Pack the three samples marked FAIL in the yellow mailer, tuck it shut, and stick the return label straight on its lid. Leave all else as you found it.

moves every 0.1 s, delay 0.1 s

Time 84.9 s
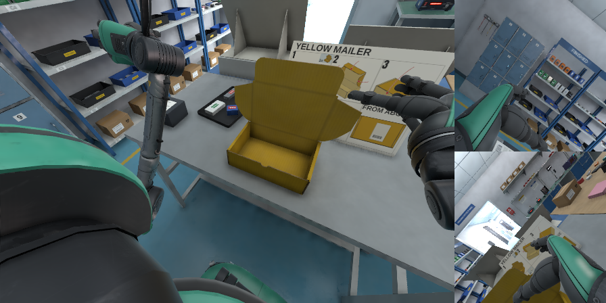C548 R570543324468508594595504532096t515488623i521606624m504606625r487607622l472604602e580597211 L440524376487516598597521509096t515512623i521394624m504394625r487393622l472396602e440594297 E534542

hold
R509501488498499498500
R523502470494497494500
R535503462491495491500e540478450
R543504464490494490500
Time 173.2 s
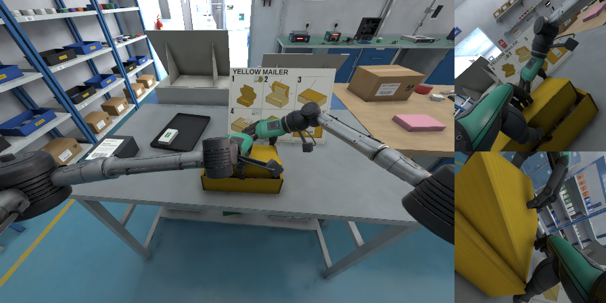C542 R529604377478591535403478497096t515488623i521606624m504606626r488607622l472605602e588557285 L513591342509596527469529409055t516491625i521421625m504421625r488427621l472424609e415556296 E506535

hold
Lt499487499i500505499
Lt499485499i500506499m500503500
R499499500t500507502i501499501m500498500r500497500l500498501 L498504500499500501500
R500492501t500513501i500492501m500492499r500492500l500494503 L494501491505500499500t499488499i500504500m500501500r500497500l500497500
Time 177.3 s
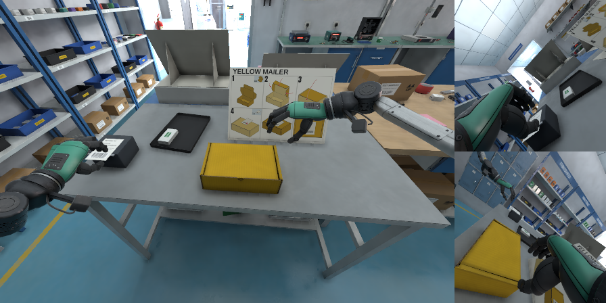C542 R544578359462591516413459527060t515509625i521584625m504585625r488585622l472587609e611550270 L405583339490570570491570429026t515474624i521433626m504433626r488432622l473430609e375525221 E506535

R505499496498502502500 L468499501
L489499500
hold
hold
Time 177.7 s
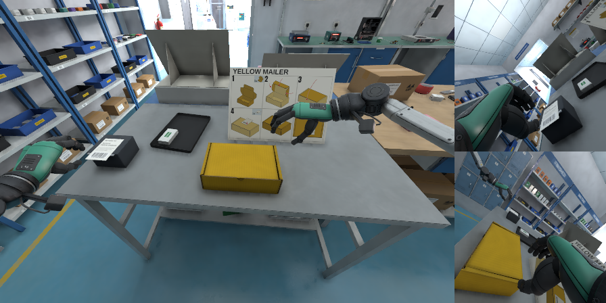C542 R546577358460591514415458531060t515509625i521584625m504585625r488585622l472587609e613550267 L390582340486567573493573432026t515474624i521433626m504433626r488432622l473430609e376525218 E506535

hold
L496514505507498500500
L492529509514498499500
L492535512516499498500
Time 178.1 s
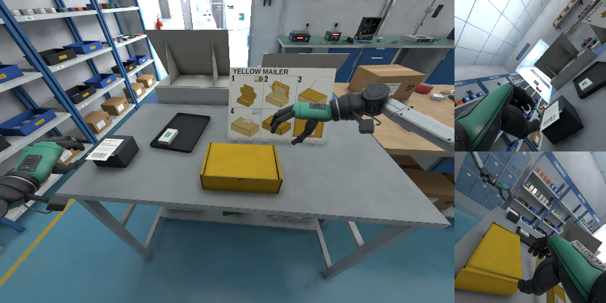C542 R546578358460591514415458531060t515509625i521584625m504585625r488585622l472587609e613550268 L390584341485564575494575435026t515474624i521433626m504433626r488432622l473430609e375527220 E506535

L493532513514499498500
L497522514511499499500
L500512515507499500500
L501507515504500500500
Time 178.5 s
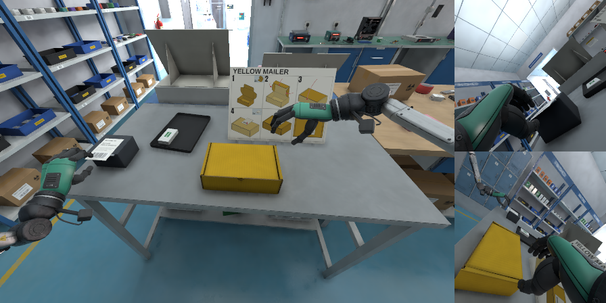C542 R546578357460591514415458531060t515509625i521584625m504585625r488585622l472587609e613550267 L387596346486547587496588452026t515474624i521433626m504433626r488432622l473430609e374536237 E506535

L501505514503500500500
L500502509
L500500503
hold
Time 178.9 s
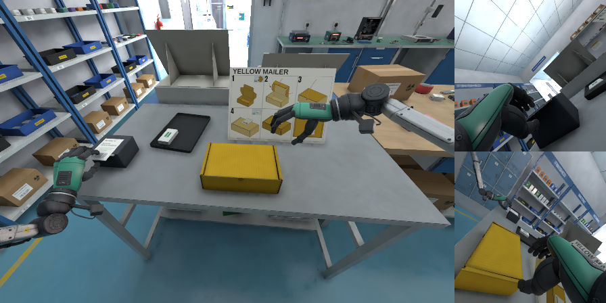C542 R546578358460591514415458531060t515509625i521584625m504585625r488585622l472587609e613550267 L387599352486543589496590456026t515474624i521433626m504433626r488432622l473430609e375540244 E506535

hold
hold
L500500500
Lt500495500i500506500m500506500r500505500l500505500
hold
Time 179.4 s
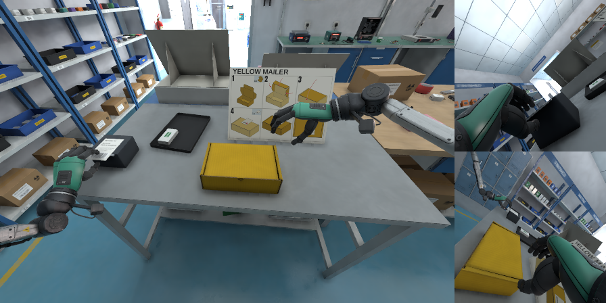C542 R546578358460591514415458531060t515509625i521584625m504585625r488585622l472587609e613550267 L387599352486543589497590456026t515474624i521433626m504433626r488432622l473430609e375539244 E506535

Lt500495500i500507500m500506500r500505500l500505500
Lt500496500i500507500m500506500r500505500l500505500
Lt500496500i500506500m500506500r500505500l500505500
Lt500496500i500507499m500506499r500505500l500505500
